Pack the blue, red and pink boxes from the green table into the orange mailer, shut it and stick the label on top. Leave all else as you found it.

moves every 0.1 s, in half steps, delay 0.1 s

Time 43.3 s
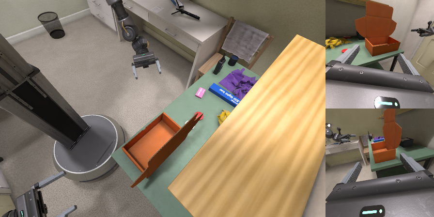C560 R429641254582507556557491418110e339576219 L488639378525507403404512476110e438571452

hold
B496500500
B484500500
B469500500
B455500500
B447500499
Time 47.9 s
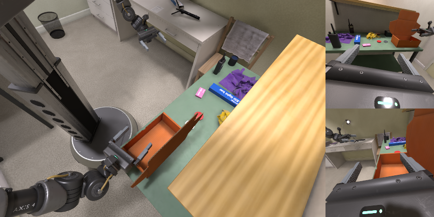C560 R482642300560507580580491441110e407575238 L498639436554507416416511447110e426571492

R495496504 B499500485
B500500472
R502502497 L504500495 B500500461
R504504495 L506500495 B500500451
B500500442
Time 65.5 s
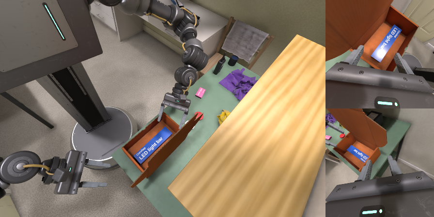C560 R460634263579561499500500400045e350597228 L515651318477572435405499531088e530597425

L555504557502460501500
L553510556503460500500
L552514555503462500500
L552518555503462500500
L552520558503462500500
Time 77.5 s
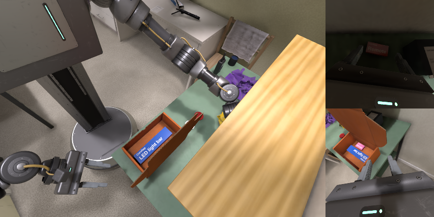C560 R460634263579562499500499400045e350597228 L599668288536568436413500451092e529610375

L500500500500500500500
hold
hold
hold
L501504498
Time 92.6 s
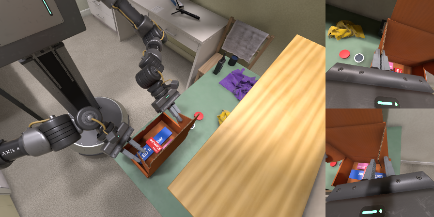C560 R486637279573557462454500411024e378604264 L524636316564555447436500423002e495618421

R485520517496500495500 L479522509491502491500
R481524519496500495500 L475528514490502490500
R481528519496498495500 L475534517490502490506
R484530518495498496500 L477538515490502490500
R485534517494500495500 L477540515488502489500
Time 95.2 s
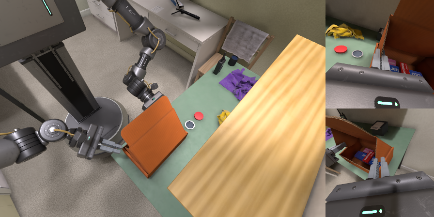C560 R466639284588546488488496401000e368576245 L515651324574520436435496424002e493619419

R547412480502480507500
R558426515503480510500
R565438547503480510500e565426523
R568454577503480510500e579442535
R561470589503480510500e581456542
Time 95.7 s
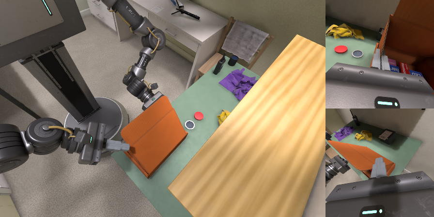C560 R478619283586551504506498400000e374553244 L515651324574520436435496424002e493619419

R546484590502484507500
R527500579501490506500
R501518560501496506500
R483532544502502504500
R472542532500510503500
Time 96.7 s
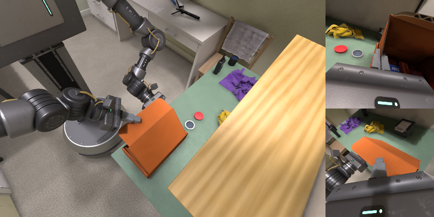C560 R482627309581558506507500400000e393556256 L515652324574520436435496424002e493620419

R505552489499510504500e512536514
R503538492e509522511 L501502496505500504500
R498518496
R494504501
R492492504500498500500
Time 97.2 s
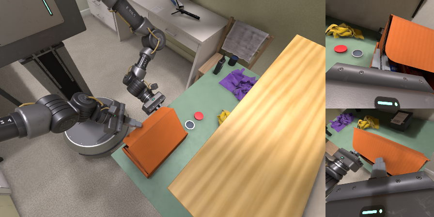C560 R483637309580560500501500400000e396562258 L515652324574520436435496424002e493619419

R490486507500496500500
R490486507500496500500
R492488504
R496496502502498501500
hold
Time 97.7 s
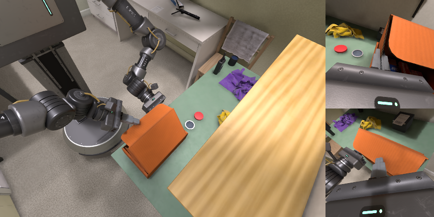C560 R481633311581559502503500400000e396560257 L515652324574521436435496424002e493619419

hold
R500502497 L501500498500500500500
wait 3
L500500500500500500520
hold
hold
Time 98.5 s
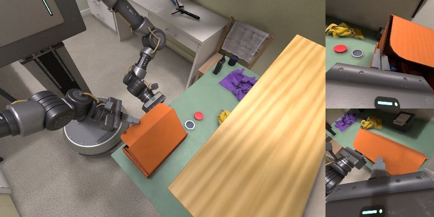C560 R480633311580560503503501400000e395560257 L515652324573521435435495424002e493619420

hold
hold
hold
hold
L497500500503504500500
L492500504504508501500
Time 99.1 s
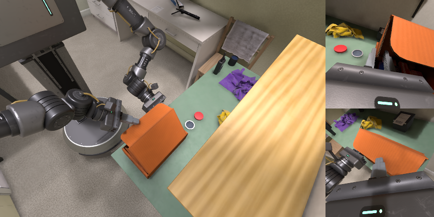C560 R480633311580560503503501400000e395560257 L515652324574521436435495424022e493619420

L483496513504518501500
L475492521503528500500
L472490529500536500500
L472490532500540500500
L480490535500538503500
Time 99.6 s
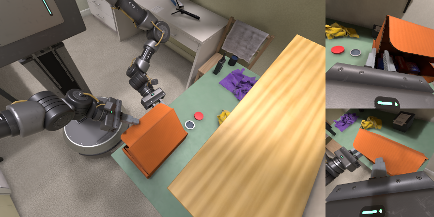C560 R480633310580560503503501400000e395560257 L511650328561523424423497437022e499613430

L487488538501536506478
R500504500 L503480537506526512500
R499506502 L518470533512514521500e541406552
R496512505 L536462519516502529500
R492518507 L550460502521494532500
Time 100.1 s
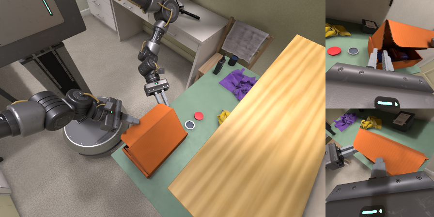C560 R480633311580560503503500400000e395560257 L510646336539529413410492457008e509595446

R491522509 L559458484522488534500
R491522509 L563458471524486532500
R492518507 L554466460522486531500
R495512504 L545470449522484531500
L525480439524484532500
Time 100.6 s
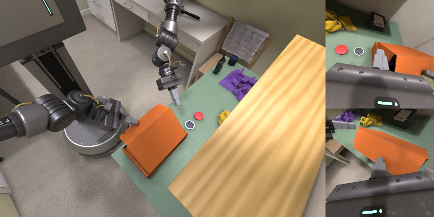C560 R478638312580560503503500400000e395564258 L523636332535554423419477447000e517573443

L507488429526484532500e516446376
R500502500 L485500422526484532500e505454360
L467510419526484532500e493468356
L452516416525484530500e481476355
L445520416525486530500
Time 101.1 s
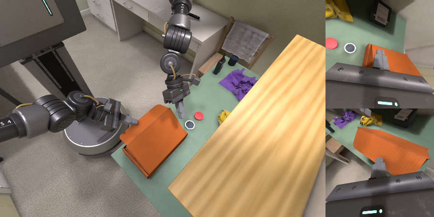C560 R478638313580560503503500400000e395565258 L524634314526576440434469431000e520561414

L444522427524488528500
L445524440521490525500
L453528463514492518500
L465530487507494510500
L478526504
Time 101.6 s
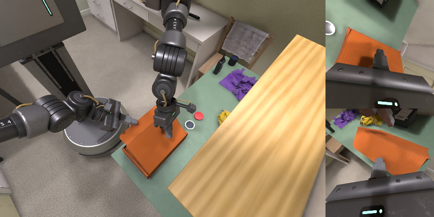C560 R478639313580560503503501400000e395565258 L510639297513590458448470420000e512560385

L485520507502500501500
L492510507
L498504503
hold
hold
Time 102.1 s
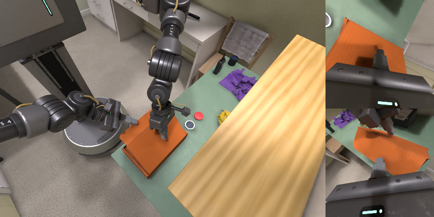C560 R478639313580560503503500400000e395565258 L507643298512591459450470419000e511563384

hold
R501504498500502500500
R501508498 L500500500
R504514495499504502500 L499502502
R506520492499504502500 L497504500
R510524490 L497504500
R511526488500502500500
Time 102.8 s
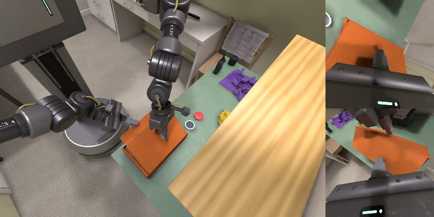C560 R479641312580560501501500400000e396567258 L507644299512591459450470419000e511563384

R512524487 L499502502
R513522485500502500500 L499504502
R515516486
R514514488 L499504502
R514512488
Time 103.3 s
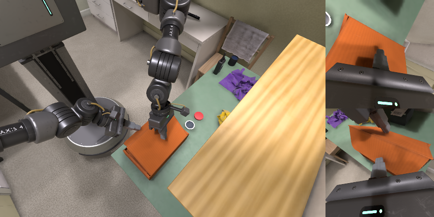C560 R481646309580560500500500400000e396571259 L506644299512591459450470419000e511563384

R514510488
R513506489 L499502502
R508504493
R505502496
L499502502
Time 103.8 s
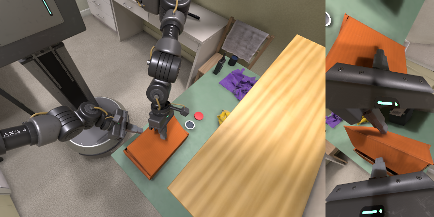C560 R484648307580560500500500400000e396572260 L506645299512590459450470419000e511564385

hold
hold
R506502495
L499504502
R506506495 L498506503
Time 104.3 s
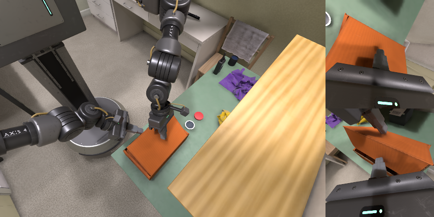C560 R484648307580560500500500400000e396572260 L506645299512590459450470419000e511564385

R502510497e506498505 L495510504
R499518502e505506506 L492516507
R494522505 L491520509
R490524510 L491522509
R488520513 L492524507
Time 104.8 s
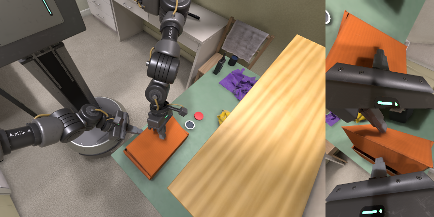C560 R483652308580560500500500400000e396573261 L505647300512590459450470419000e511565385

R481512519 L494524508
R476502522 L495524506
R469496529 L495526506
R468490531 L496526505
R473488527 L499530504
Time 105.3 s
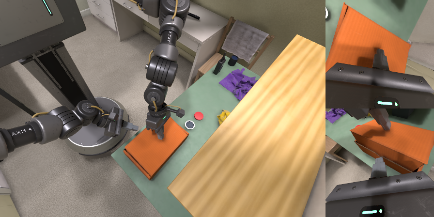C560 R477654313580560500500500400000e395577261 L504651301512590459450470419000e511568386

R481490519 L499532504
R491496509 L500528503
L502524501
L502516501
hold
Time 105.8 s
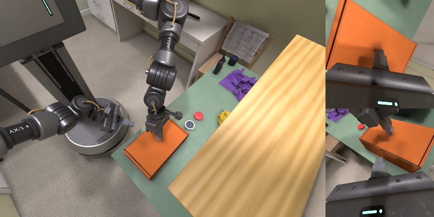C560 R474652316580560500500500400000e395577261 L503657302511591459450470419000e510572386

hold
hold
R508500493500496503526 L502494501
R517498483500490503500 L503484500
R531496468499480504500e486482482 L507468498497496500500
R539494457498472506500e483478480 L511458495496492502540
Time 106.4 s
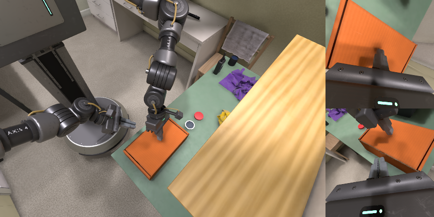C560 R476652314579561504504500400012e395576260 L503656302512591459450470419000e510571386

R546492447497466508500 L521464491493484502540
R550492445497464508500 L532476484488476503540
R550492442497462510500 L542492479484470505540
R548490444497462510500 L546498477483466507531
R544488446499464509500 L549502476481464506500
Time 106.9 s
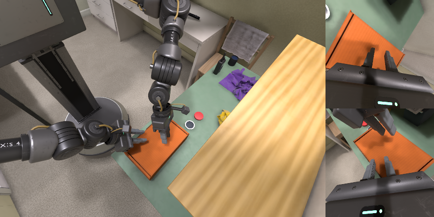C560 R488650301570567524533499406026e394568257 L511649298516587454467461414036e511570388

R537490453499468509500 L548502478481464506500
R528490461498476506500 L548502478481464506500
R519494477498484503500 L548502478481466506500e496518499
R509498491499492502500 L551504478479466505500e494522498
R502498497 L551504478479466505500e492524497
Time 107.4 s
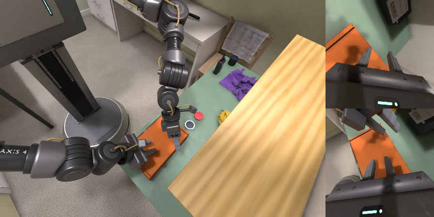C560 R495648291560571537553500415026e400564261 L523650292527580447496446416046e511575389

L551506478479466505500e491526496
L550508479479466505500e489526492
L551508478478466504500
L552510479478466504500
L551512480478468504500
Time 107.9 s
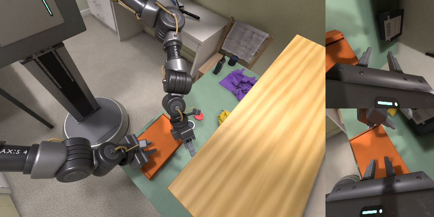C560 R496648291560571538553500415026e400564262 L536652287540571443522432430046e508581387

L550512479478468506500
L549510481479468505500
L543510482480470503500
L534508488484476501500
L523506492489484502500
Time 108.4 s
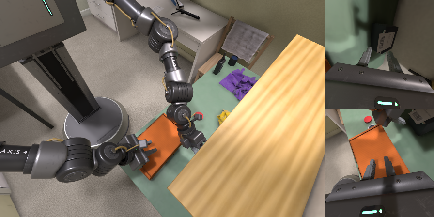C560 R496648291560571538553500415026e400564262 L548655282553563444541423451046e502589382

hold
hold
hold
hold
L504502498
L509506494
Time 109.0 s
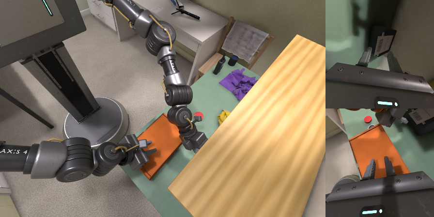C560 R496648291560571538553500415026e400564262 L550656281555562444543421456046e500590380

L517510487
L520512483
L521510481500498500500
L519506481
L513504485
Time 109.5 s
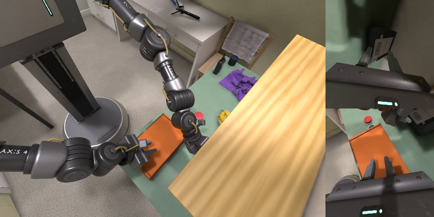C560 R496648291560571538553500415026e400564262 L555658278555562444544421456046e495591372

L509502491
L505500496
hold
hold
L500500500498500499460
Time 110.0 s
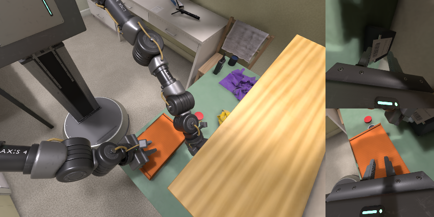C560 R495648291560571538553500415026e400564262 L556659276555562444544421456046e489590365

L500500500498500499460
L500500500500500500460
L505494496498500499466
L501502498500500500500
L500502500
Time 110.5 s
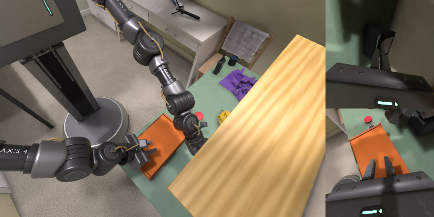C560 R496648291560571538553500415026e400564262 L556658276556561444543421457002e489590366

hold
hold
hold
hold
L499496502
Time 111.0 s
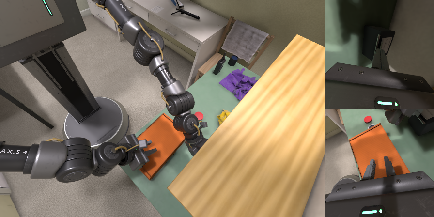C560 R495648291560571538553500415026e400564262 L556658276556561444543421457000e489591366

L501488498
L505470496
L509454491
L514446488
L509446487
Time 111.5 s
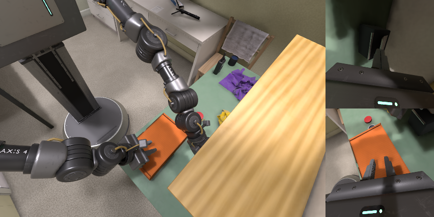C560 R495648291560571538553500415026e400564262 L557652275556561444544421457000e492588367

L497446498
L477452515
L448462534502498501500e562484577
L423474545503498502500e552492578
L403480548503498502500e539502568
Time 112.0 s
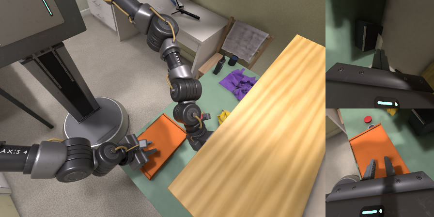C560 R496648291560571538553500415026e400564262 L552641278556562445544421457000e501582376

L397482546503498502500e526510556
L397486544503498502500e515514541
L394490544e505524531
L395494545500498503500e496530522
L394500547
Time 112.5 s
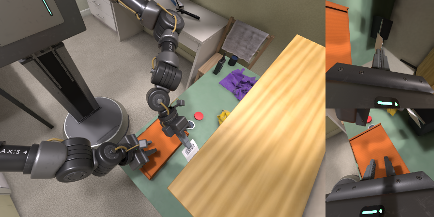C560 R496648291560571538553500415026e400564262 L526636289556564447546423456000e508584389

L398506545
L401516541
L413530535500498500500
L428542531
L447550526
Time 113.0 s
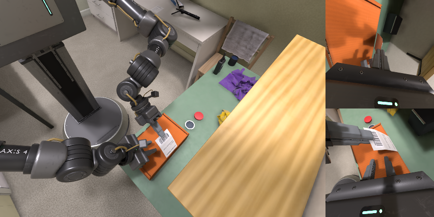C560 R495648291560571538553500415026e400564262 L503640300556564447547423457000e503597392

L464552523
L479550519
L485544514
L489536509
L492530507
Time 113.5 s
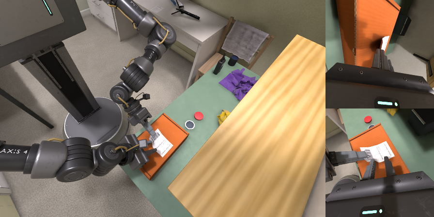C560 R496648291560571538553500415026e400564262 L496652304557564448547423457000e502599393

L498520503
L499512502
hold
hold
R509506504502500501500
